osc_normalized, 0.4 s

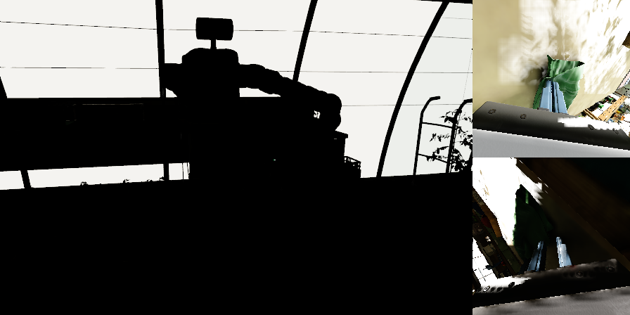R 743 143 826, 50 -50 -71, -49 50 -71, 21. L 922 109 833, -1 -59 -81, 0 -81 59, 2. Base. Camera 2051 -315 1282, -95 22 -23, 22 97 1

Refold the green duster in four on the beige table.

[0.096, -0.097, 0.000, 0.000, 0.000, 0.000, 0.62, 0.000, 0.000, 0.000, 0.000, 0.000, 0.000, 1.00, 0.000, 0.000, 0.000]
